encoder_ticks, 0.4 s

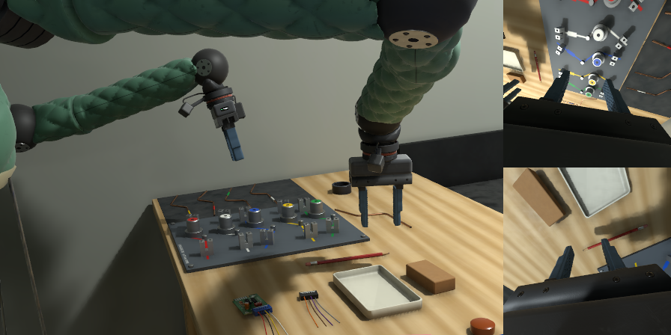R joints -14 88 -11 111 78 -67 1, 538 -641 896, -1 1 -100, -37 93 1, 50. L joints 57 4 -70 92 64 -90 21, 663 -284 983, -8 -28 -96, 83 52 -22, 60. Torso joints 805. Camera -577 -902 1308, 88 41 -25, 41 -91 -8
1884,3044,1918,3307,2938,1288,2062,50,2698,2095,1255,3096,2779,1019,2292,60,805

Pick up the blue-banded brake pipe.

2068,2885,1867,3235,2845,1128,1955,50,2706,2082,1240,3079,2784,1042,2183,60,805
